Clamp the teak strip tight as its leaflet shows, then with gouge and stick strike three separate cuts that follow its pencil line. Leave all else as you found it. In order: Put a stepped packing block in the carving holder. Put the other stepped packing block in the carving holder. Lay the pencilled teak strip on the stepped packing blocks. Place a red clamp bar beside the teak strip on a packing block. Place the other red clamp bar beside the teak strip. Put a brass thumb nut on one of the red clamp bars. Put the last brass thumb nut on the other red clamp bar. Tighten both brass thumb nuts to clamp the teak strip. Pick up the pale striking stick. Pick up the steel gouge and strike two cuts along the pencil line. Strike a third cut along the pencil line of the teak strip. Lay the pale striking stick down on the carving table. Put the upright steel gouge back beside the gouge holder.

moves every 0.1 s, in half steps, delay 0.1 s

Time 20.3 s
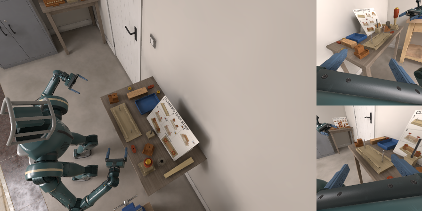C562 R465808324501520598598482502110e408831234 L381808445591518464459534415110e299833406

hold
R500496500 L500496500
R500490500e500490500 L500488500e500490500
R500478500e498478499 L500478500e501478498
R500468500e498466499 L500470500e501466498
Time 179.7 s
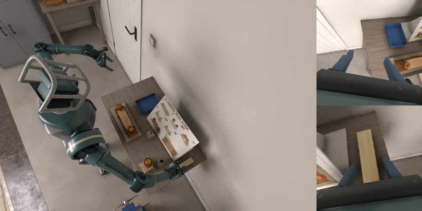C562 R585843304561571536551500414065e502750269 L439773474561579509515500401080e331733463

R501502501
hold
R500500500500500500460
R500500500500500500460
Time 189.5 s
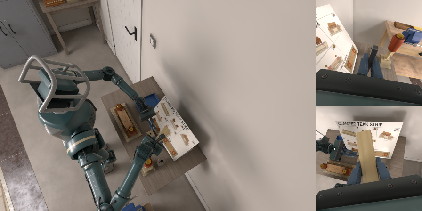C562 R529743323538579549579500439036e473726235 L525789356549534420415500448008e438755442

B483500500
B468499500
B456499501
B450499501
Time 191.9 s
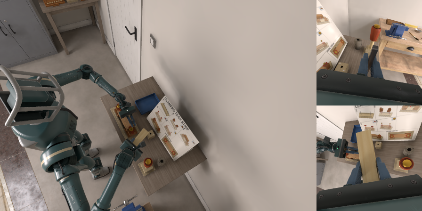C562 R495748323515576564576532443036e454725223 L487786364549534420415500447008e396754445

R464518559522498532500 L447510590
R464518559522498532500 L448522591500502500500
R464518559521498530500 L451536585
R464518559521496530500 L455546581e441516516
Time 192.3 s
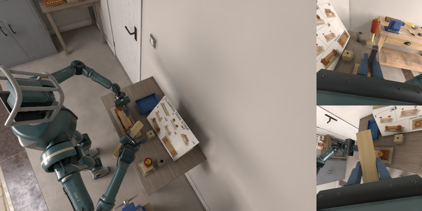C562 R488753337498566575566558452036e459725226 L476791384549534420414500448008e380758452

R464516559521496530500 L462548568
R465516558521498530500 L468544555
R465516558520498532500 L477534539
R465514558521498530500 L487522523
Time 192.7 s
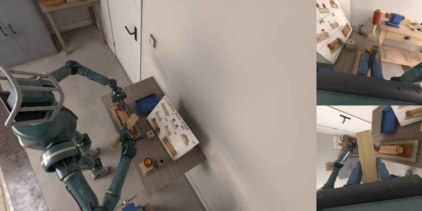C562 R480757350482551584551578464036e466727232 L469800396549534419414500448008e371761454

R467514556522498532500e532512533 L495510512
R467516556522498532500
R468514558521498530500 L500500500
R467514556521498530500
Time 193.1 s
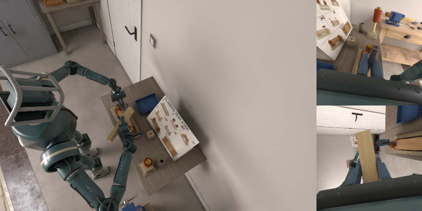C562 R472760363471530591531593479036e473732240 L468801398549534420414500448008e371761454

R470512556521498530500
R470512554521498530500
R472512551518498528500
R478510542515500522500
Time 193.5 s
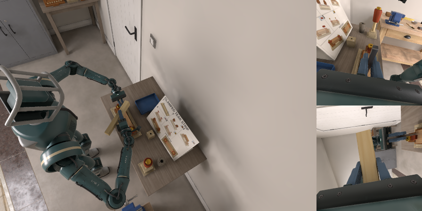C562 R466764375465509593509599494036e477746250 L468801398549534420414500448008e371761454

R483506530512500517500
R488504519508500512500
hold
R499500501
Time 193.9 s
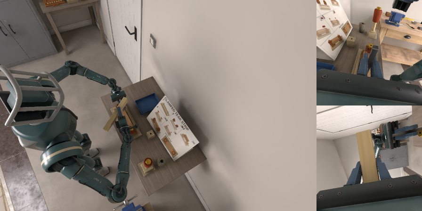C562 R463765379465500594500600500036e476753254 L468801398549534420414500448008e371761454

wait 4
R500498500
hold
hold
hold
R493500510
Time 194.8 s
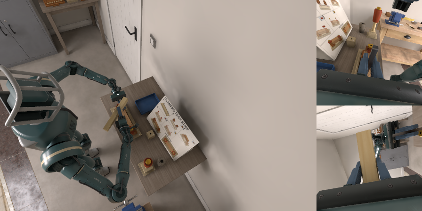C562 R463765380465500594500600500036e476753254 L468801398549534420414500448008e371761454

R487502523 L500500503501502501500
R481502532 L502504504
R477502536 L502506504501500501500
R480502533 L501508501501500501500
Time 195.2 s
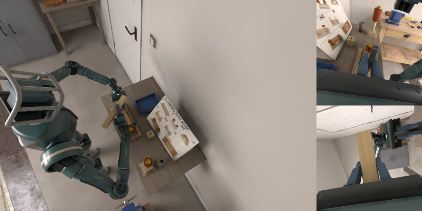C562 R459765386465500594500600500036e478756260 L468802398548535419414500449008e371761454

R484502526 L501508501
R491502513 L500508500
hold
hold
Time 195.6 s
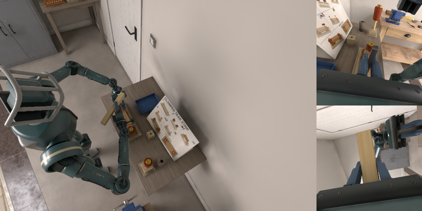C562 R457766389465500594500600500036e479757263 L468803398548536420414500449008e372761453

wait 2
R500498500 L499502499
L499500499
L499498499
L499496499
L499498499
L499502499
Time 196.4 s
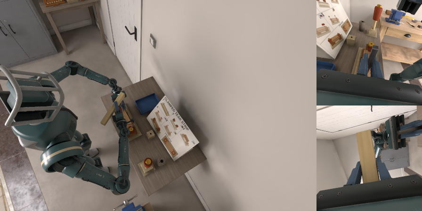C562 R457766389465500594500600500036e479757263 L468802398547536420414500449008e371761453

L500506500
L500506500
hold
hold
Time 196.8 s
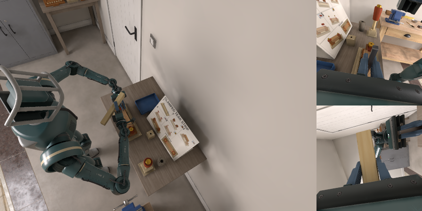C562 R457765389465500594500600500036e479757263 L468803398547536419414500449008e371761453

R500502506
R498520511
R499602510
R503688506503502500500e438610519
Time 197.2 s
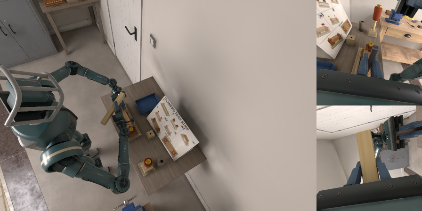C562 R457775391464501593501600499036e477763265 L468803398548535419414500449008e371761453

R503610500e462564509
R501430499496502502500
R506348500
R496382499
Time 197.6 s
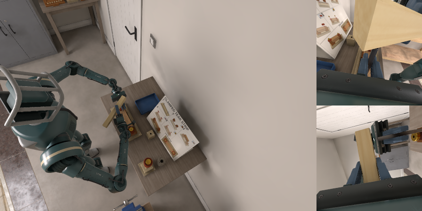C562 R457771391465499594501600502036e478762265 L468803398547536419414500449008e371761453

R494490497
R500610500
R503686503
R500590500
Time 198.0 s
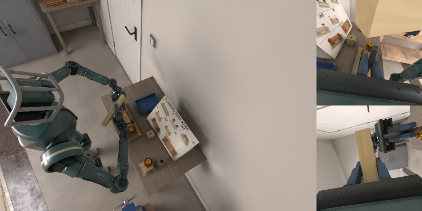C562 R456786391463497593501600504037e472771266 L468803398548536420414500449008e371761453

R500426500
R504348501
R493388499
R493494496
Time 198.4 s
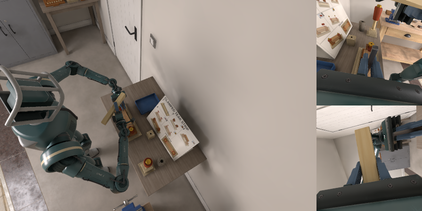C562 R455767391465499594501600501036e479759265 L468803398548536420414500449008e371761453

R500614500e466560507
R503688503e440602518
R500576500e473544505
R504412498e536438487
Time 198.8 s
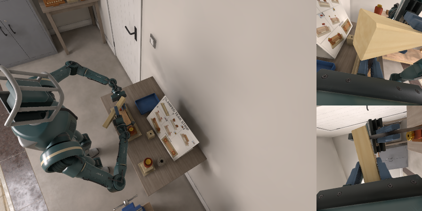C562 R454787391463496593501600505039e471773266 L468803398548536420414500449008e372761453

R506344500 L499506499
R493394499
R493506499
R500626500e463570507
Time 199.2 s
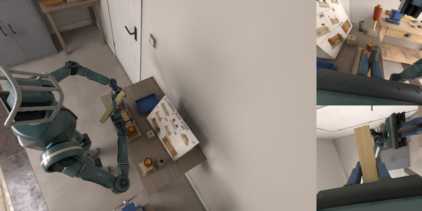C562 R454769391465500594501600500036e478760265 L468803398548536420414500449008e371761453

R503684503e441602516
R500556500e480534504
R503394500e549418485
R503344500e563392485
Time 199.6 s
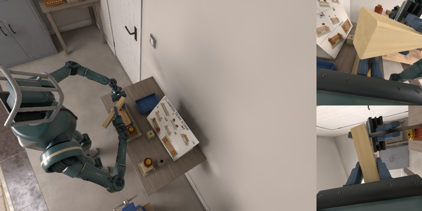C562 R455778391464497593501600503036e475767265 L468803398547536420414500449008e371761453

R491408498e534436493
R494532500e496510502
R503646503e455580510
R501672501e441596514
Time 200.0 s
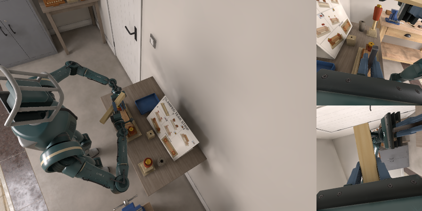C562 R454781391465500593500600500036e475767265 L468803398548536420414500449008e371761453

R499516499e493510499
R503376500
R500352500
R491430498
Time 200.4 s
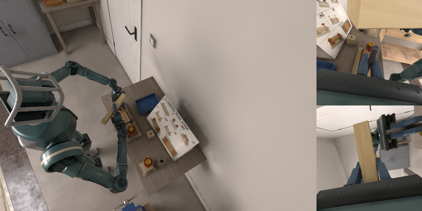C562 R453768391465499594501600501036e478760265 L468803398547536419414500449008e371761453

R496558499
R503664503
R501650501
R499478499
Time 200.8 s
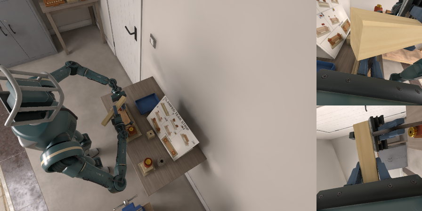C562 R452787391463495593502600507037e469774266 L468803398548536420414499449008e371761453

R503362500
R500362500
R497440497
R504490496 L500502500
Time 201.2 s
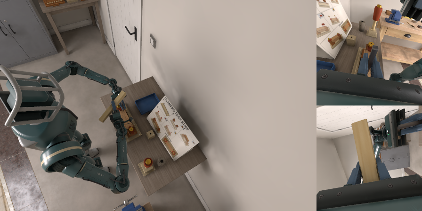C562 R452766391465500594501600500036e479759264 L468803398548536420414500449008e371761453

R511498491 L501498499
R519498485 L503492497500496500500
R525498479 L505484494500492500500
R530496473 L512486492500484500500
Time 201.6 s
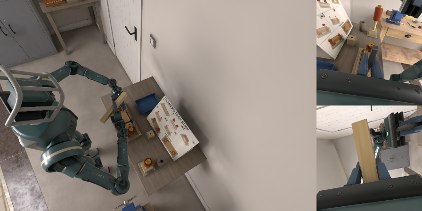C562 R456766388465500594500600500036e478757261 L469801397550536421415500447008e371761454

R534496469 L519490488500476500500
R534498472 L525494482500470500500
R530500473 L527498479500464500500
R520500481 L526500481499462499500
